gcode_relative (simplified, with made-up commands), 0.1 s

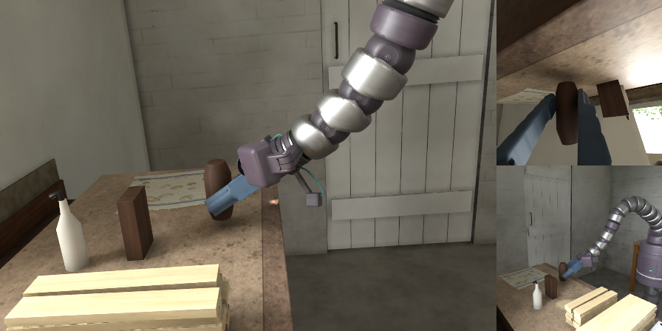R 800 -229 57, 78 -25 -57, 31 95 0, 51. Camera 693 523 367, 5 -95 -30, -100 -2 -8

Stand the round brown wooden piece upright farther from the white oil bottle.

G91 G1 X-5.5 Y1.7 Z-5.5 A0.0 B0.0 C0.0 S41.4
